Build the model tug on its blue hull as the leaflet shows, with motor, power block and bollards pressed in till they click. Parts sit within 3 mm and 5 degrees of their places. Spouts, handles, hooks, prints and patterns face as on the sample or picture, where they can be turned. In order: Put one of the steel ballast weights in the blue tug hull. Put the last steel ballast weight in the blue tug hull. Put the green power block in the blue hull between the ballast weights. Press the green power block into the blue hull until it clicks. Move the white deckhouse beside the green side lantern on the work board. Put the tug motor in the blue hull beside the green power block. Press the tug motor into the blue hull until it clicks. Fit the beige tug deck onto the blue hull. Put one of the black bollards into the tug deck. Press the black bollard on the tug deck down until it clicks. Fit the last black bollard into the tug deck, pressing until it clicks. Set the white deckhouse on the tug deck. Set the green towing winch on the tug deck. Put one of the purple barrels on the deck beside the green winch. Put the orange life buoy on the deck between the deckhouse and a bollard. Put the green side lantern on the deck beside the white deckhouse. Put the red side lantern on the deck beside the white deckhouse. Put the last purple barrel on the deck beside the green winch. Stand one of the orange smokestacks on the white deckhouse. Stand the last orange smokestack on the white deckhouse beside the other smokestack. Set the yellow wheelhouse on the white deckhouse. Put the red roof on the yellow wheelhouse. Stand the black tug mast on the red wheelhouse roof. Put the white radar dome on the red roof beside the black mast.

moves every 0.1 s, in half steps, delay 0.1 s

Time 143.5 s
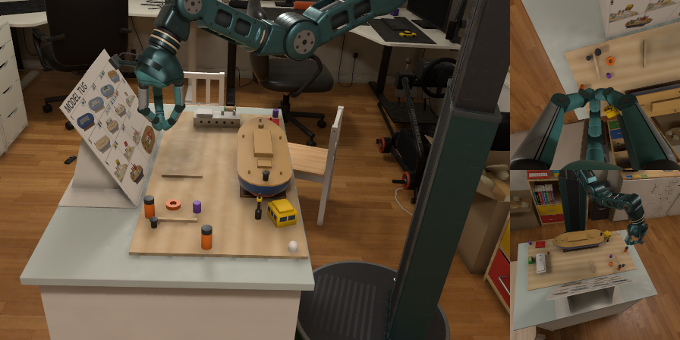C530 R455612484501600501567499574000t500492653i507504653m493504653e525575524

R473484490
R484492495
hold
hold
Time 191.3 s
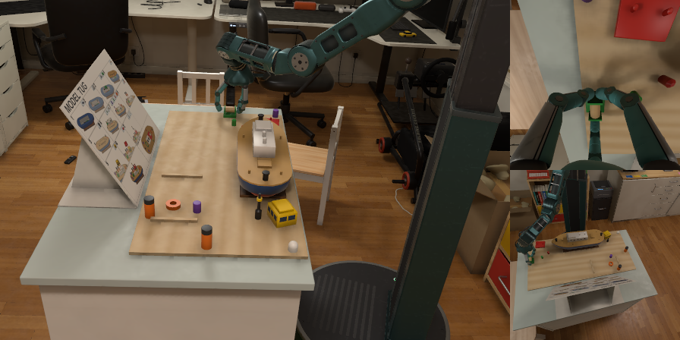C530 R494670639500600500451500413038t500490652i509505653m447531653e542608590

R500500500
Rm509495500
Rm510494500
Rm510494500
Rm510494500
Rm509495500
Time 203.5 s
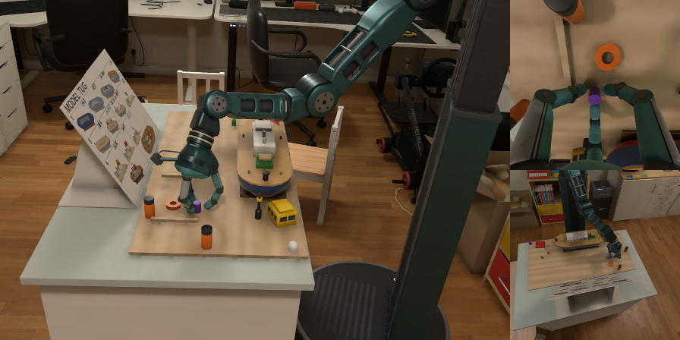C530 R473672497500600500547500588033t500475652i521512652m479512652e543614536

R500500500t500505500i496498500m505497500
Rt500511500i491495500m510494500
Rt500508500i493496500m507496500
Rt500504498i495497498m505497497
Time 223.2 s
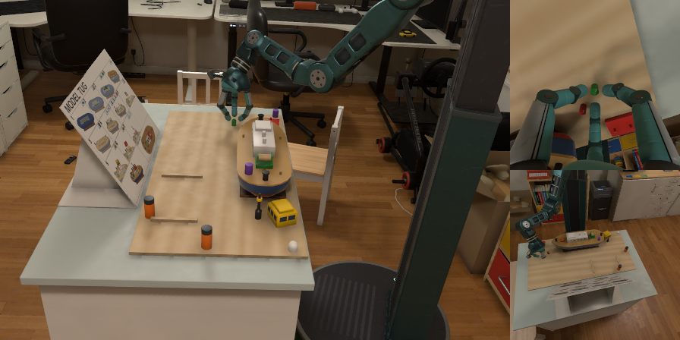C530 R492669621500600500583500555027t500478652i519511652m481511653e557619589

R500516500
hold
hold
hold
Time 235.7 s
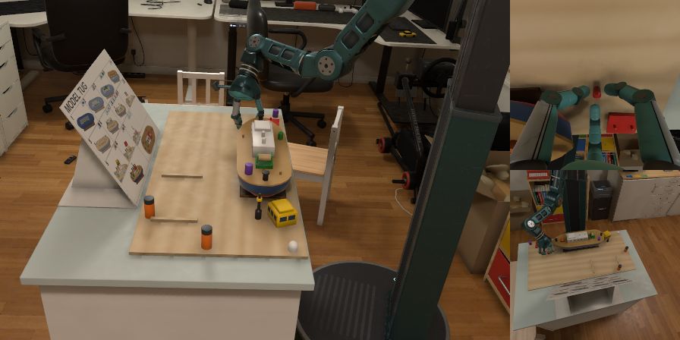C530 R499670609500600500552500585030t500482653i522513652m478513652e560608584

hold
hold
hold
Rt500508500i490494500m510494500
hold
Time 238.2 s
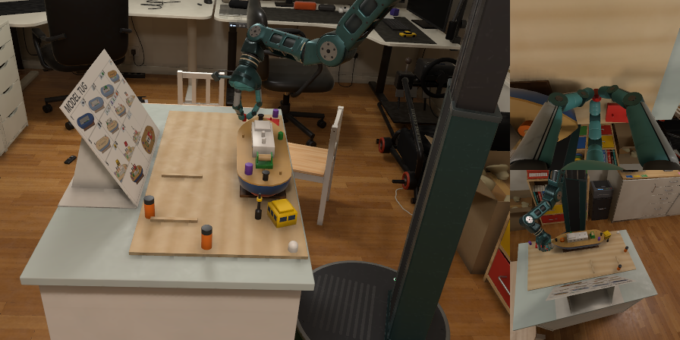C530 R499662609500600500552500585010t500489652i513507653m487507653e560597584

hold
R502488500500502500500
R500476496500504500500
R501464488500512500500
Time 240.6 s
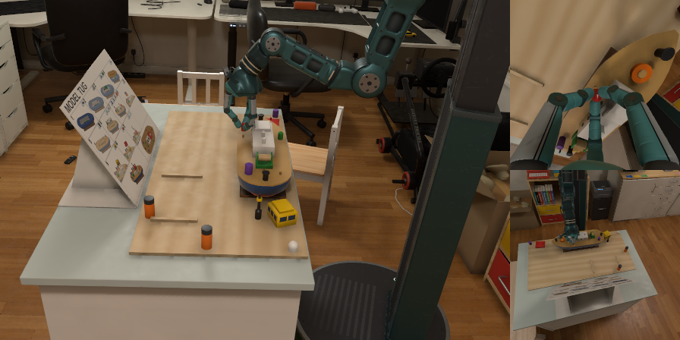C530 R499648564501600500600499507010t500489652i513507653m487507653e579608559

R500500500
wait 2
R500502500
R500506500500502500500
R500510498
R500512498
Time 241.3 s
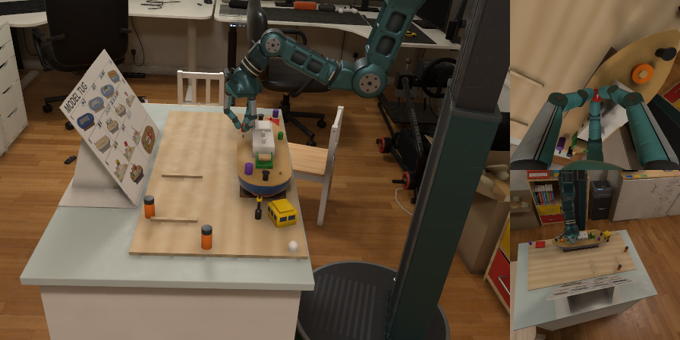C530 R499649564501600500600499507010t500489652i513507653m487507653e579608559

R500512500
R500512502
R500512500
R500512500
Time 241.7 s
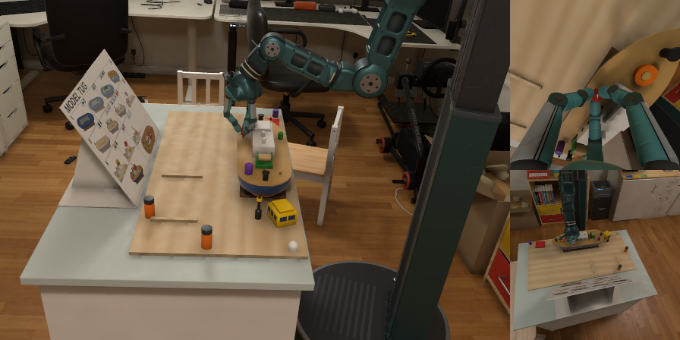C530 R499652564501600500600499507010t500489652i513507653m487507653e580608559

R500512500
R500514500
R500512500
hold
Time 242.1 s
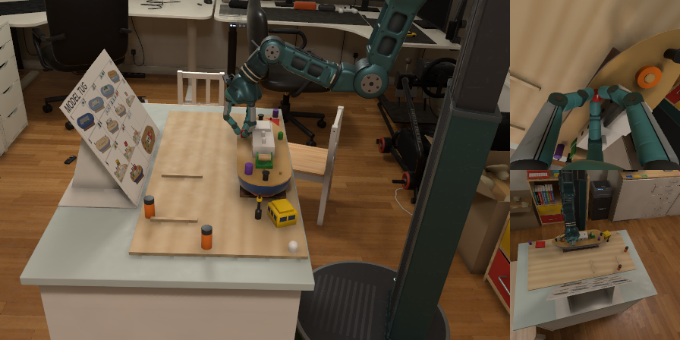C530 R499654564501600500600499507010t500489652i513507653m487507653e580609559

Rt500501500i500500499m501499500
Ri499500499
Rt500499500i501501499m499500500
Rt500487499i504503499m496502499
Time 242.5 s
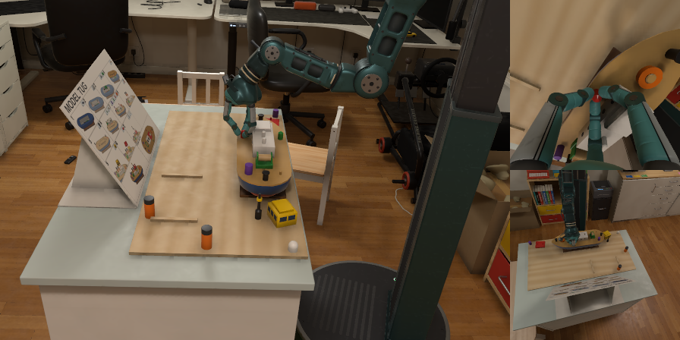C530 R498654564501600500600499507012t500489653i514508653m486508653e580609558

Rt500488497i507504500m494504499
Rt500488499m492505499
Rt500499501i501500501m492505500
Rt500504502i498499501m493504502
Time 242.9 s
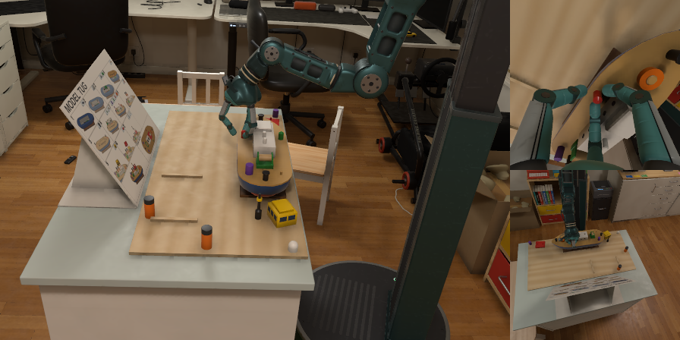C530 R498654564501600500600499507028t500476651i520511653m483510651e580609559

Ri497498501m495503504
Ri498499500m500500504
Rt500502500i498499500m505497503
Rm508495501
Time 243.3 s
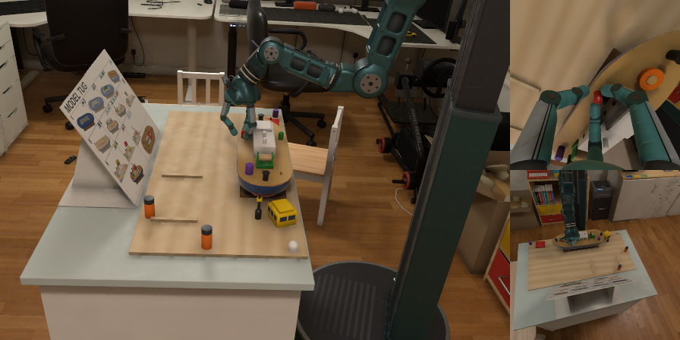C530 R498654564501600500600499506024t500481653i517510653m480511654e580609559

Rm510494499
Rm506496497
Rm499501497
Rm490506499
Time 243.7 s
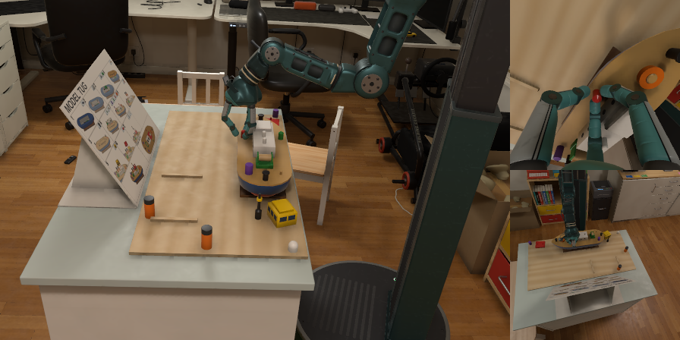C530 R499655564501600500600499507018t500482653i516509653m487507654e580609558

Rm490506499
Rm490506498
hold
Rm496503500
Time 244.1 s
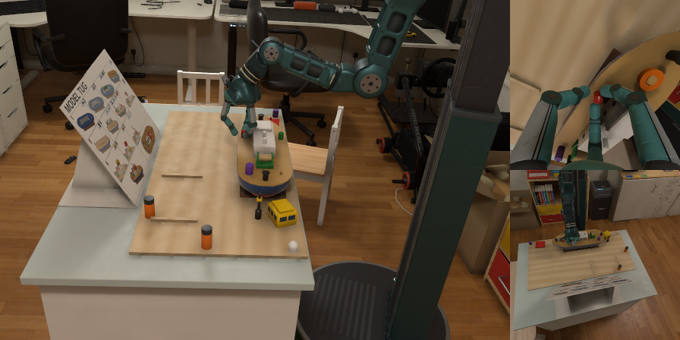C530 R498654564501600500600499507023t500482653i516509653m481511651e580609559

Rm499501503
Rm506496503
Rm510494501
Rm510494501
hold
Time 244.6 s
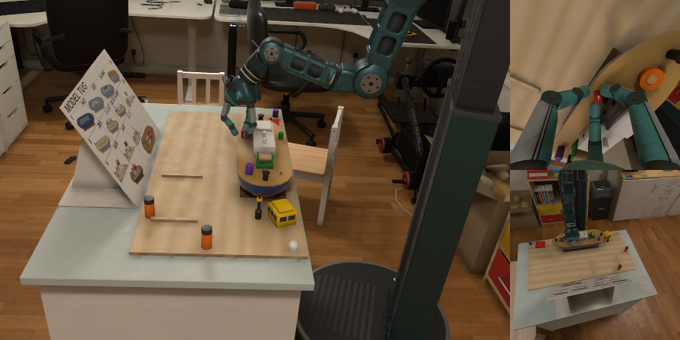C530 R499654564501600500600499506020t500482653i516509653m484509653e580609559

Rm501500500
Rm496502498
R500494502m490506499
R500482502m490506499
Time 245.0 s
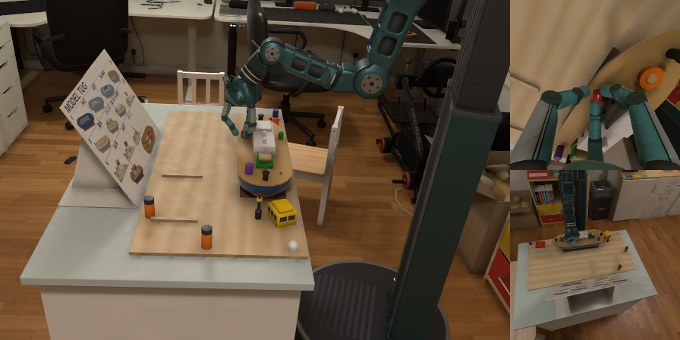C530 R499654564501600500600499507019t500482653i516509653m486508653e580609558

R502462504m492505499
R505442511500498500500
R511436529i501500499m502499500
R519448554500496500500m505497501
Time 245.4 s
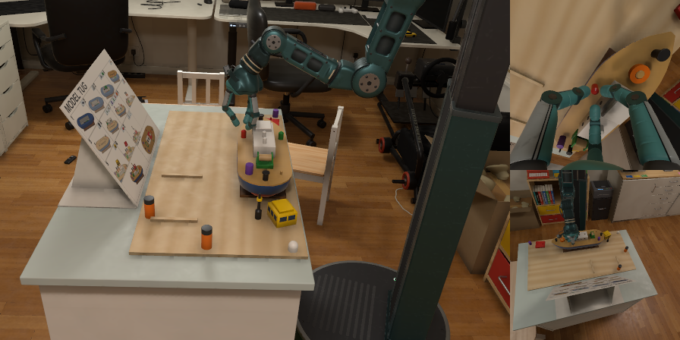C530 R499645566501600500600499507025t500482653i516509653m477513652e579608559

R529472579498494500500
R535496598498494500500
R539512606500494498500m502499500
R541520606500494500500
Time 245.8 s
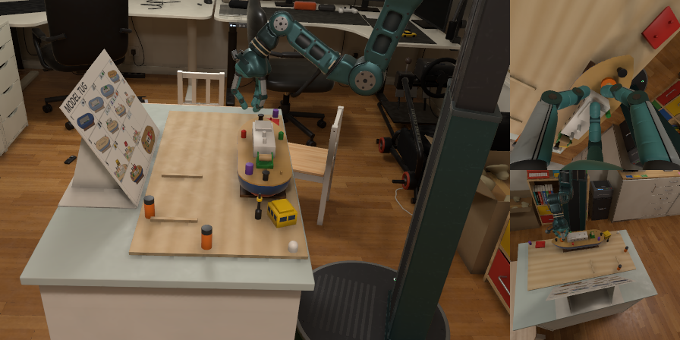C530 R505641582501600499599499511022t500482653i517510652m482510653e579608562

R539522606500492500500
R538522608500492500500
R538522608502494500500
R540522608502494500500
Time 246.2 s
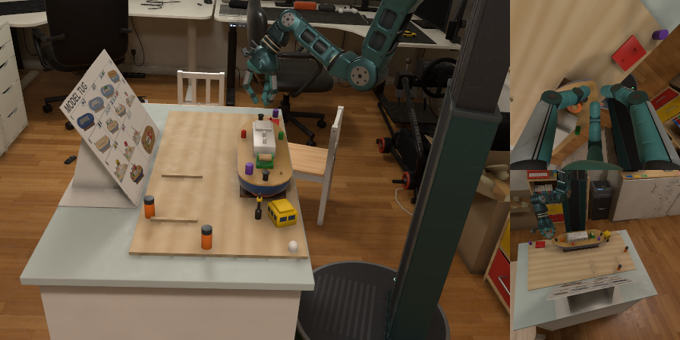C530 R513645604501600499599500516021t500482653i517510652m483510653e580608568

R538522608502494500500
R538520608500492500500
R537524604500492500500
R535530598502494500500
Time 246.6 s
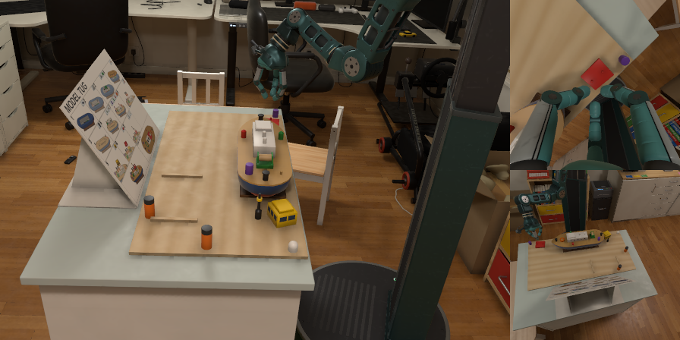C530 R522650627500600499598500521021t500482653i517510652m483510653e579606578

R529540579502496500500
R521546556
R511542531
R505532512
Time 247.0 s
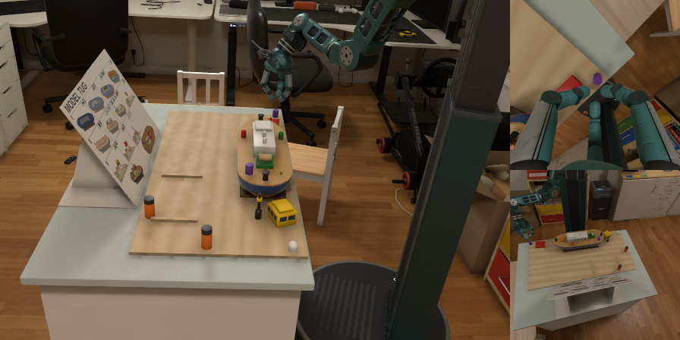C530 R527658641500600499597500523021t500482653i517510652m483510653e577602588

R502518502
hold
hold
hold
hold
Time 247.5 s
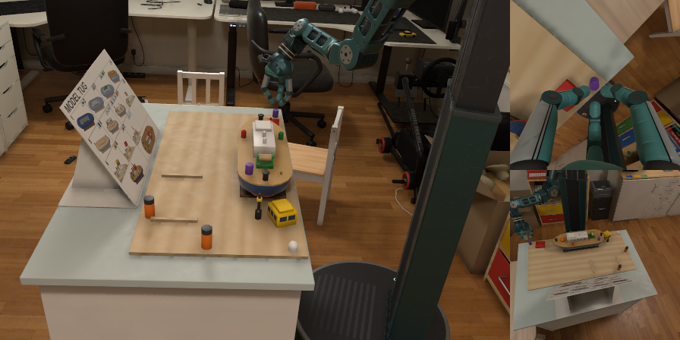C530 R527662642500600500597500523021t500482653i517510652m483510653e577602589

R500506500t500496500i502501500m498501500
R498514500t500493500i505503500m496502500
R498524500t500494500
R498534500500498500500i503502500
R500536500
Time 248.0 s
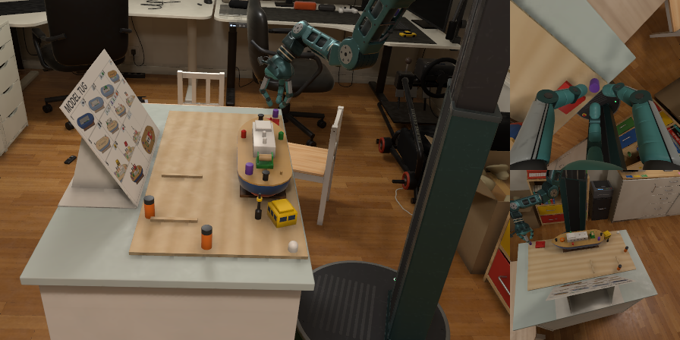C530 R527664642500600500597500523030t500476653i520512652m480512653e577601589

R500532500
R500522500
R500514500
R500506500
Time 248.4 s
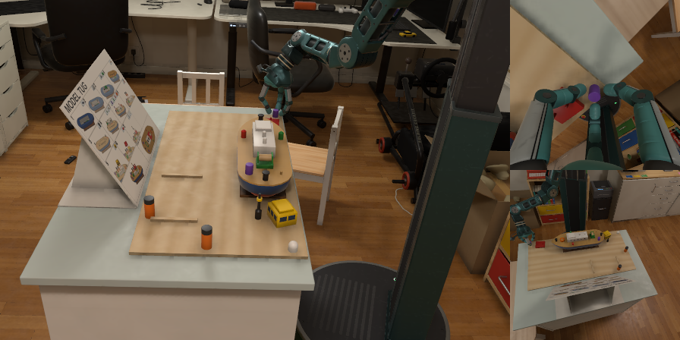C530 R527671642500600500597500524032t500475653i521512652m479512653e576601590

hold
R500500500
hold
Rt500503500i498499500m503498500
Rt500509500i493496500m508495500
Rt500505499i497498499m503498499
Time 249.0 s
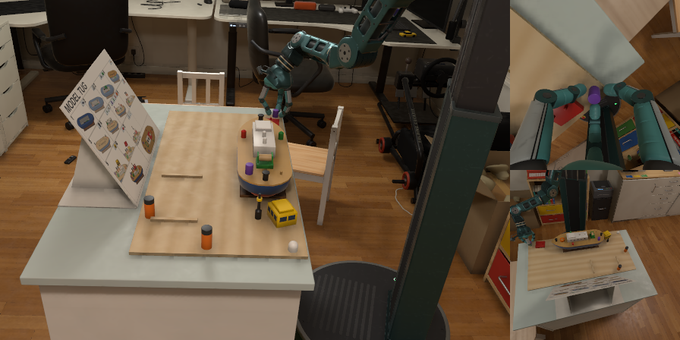C530 R527672642500600500597500524031t500476653i521512652m480512653e576601590

Rt500505498i494496497m506496497
Rt500502500i498499500m503499500
Rt500503501i498499501m503498501
Rt500499500i500500501m501500500
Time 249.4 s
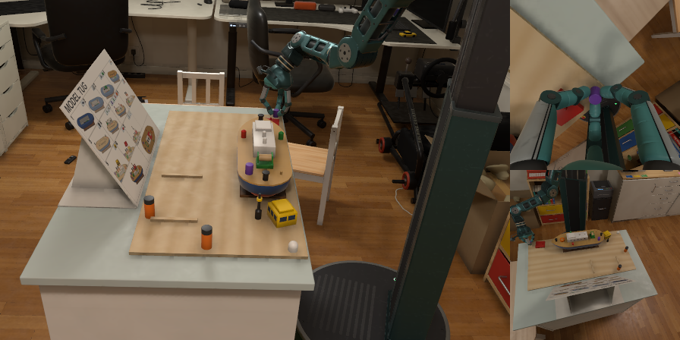C530 R527672642500600500597500524018t500483652i516509651m486508652e576601590

Rt500504497i494497496m506497496
Rt500508495i489494493m511494493
Ri489494493m511494493
Ri490494495
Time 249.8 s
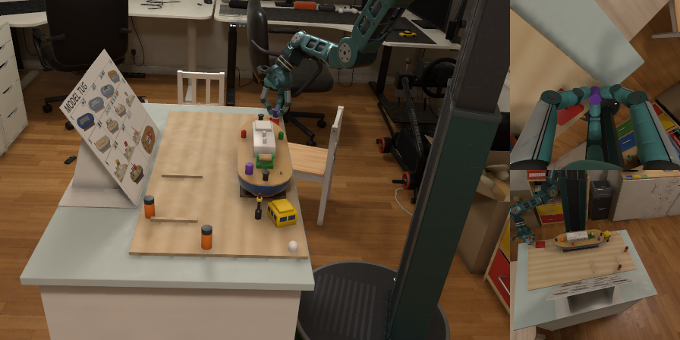C530 R527672642500600500597500524015t500484651i514508651m487508651e576601590

hold
hold
R500490500
R500476500
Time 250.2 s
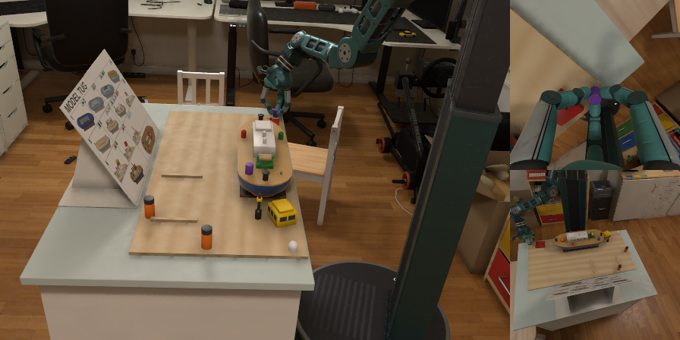C530 R527672642500600500597500524015t500484651i514508651m487507651e576601590

R500452500
R500432500
R500410500
R500398496
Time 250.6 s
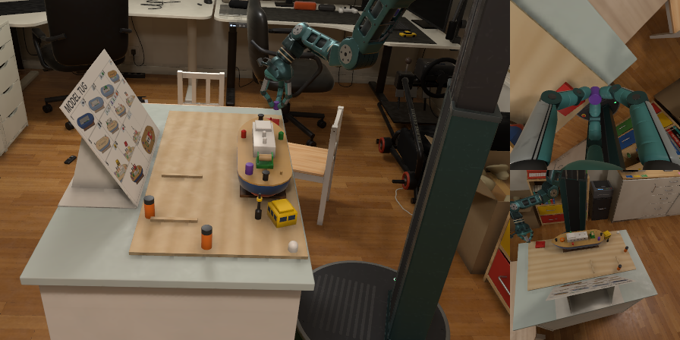C530 R527663642500600500597500524015t500484651i514508651m487507651e577601589

R500396482500498500500
R499404464500494500500
R500426436500488500500
R500448414498484500500
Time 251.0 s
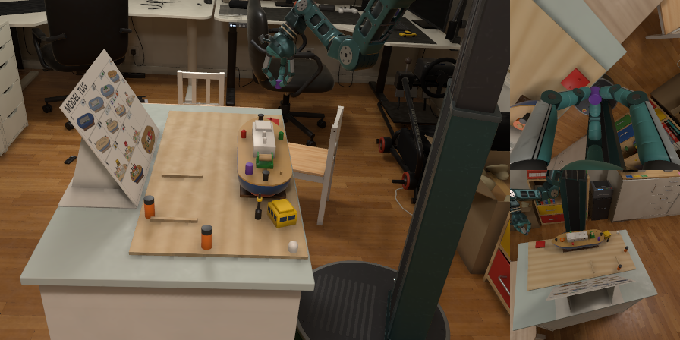C530 R527642639499600501597500526015t500484651i514508651m487507651e577602588

R499474398498480498500
R498490391500476498500
R498502391500474500500
R497502395498474500500
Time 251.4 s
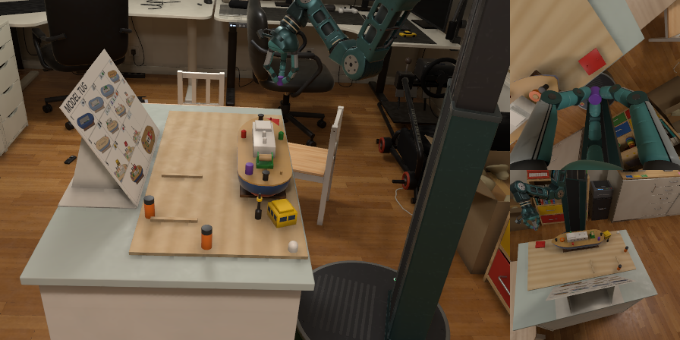C530 R527635619500600501592499539015t500484651i514508651m487507651e579606578

R492502409498474500500
R485502422498474500500
R473502425498472500500
R461502418498468500500
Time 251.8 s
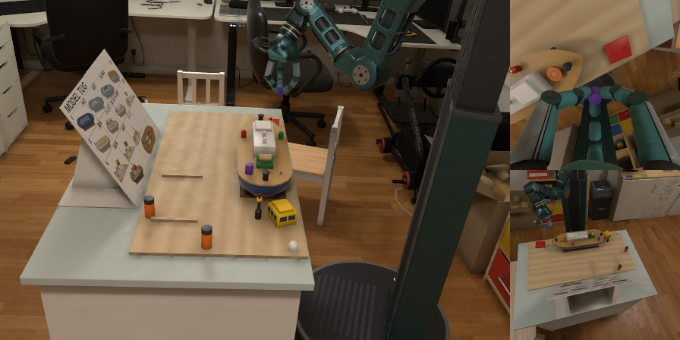C530 R525635600500600501583500555015t500484651i514508651m487507651e583608569

R458502408500466500500
R463502402500464502500
R469500397500462502500
R476500393498462500500i491493495m509494495
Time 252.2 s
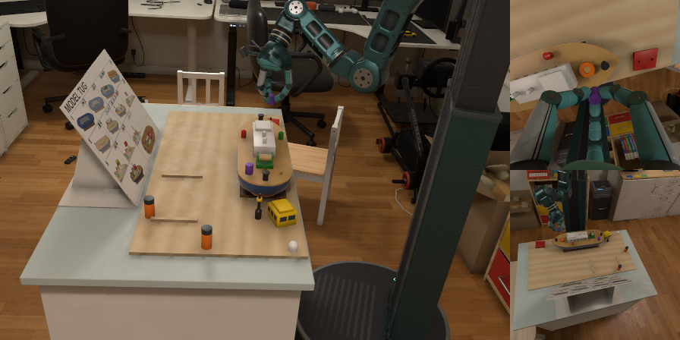C530 R518636582500600501568499573015t500484651i514508651m487507651e581608565

R483500394498462500500i491493495
R490502393498462500500i491493495m509494495
R498502393498462502500i491493495m509494495
R504502392498462502500i491493495m509494495
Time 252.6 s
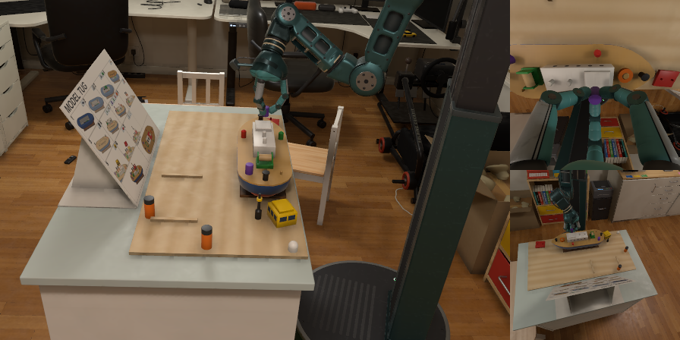C530 R514636560500600501546499589015t500484651i514508651m487507651e579608561

R514500393498462502500i491493495m509494495
R520500393498462500500i491493495m509494495
R527502396500462500500i491493495m509494495
R533506399500462500500i491493495m509494495
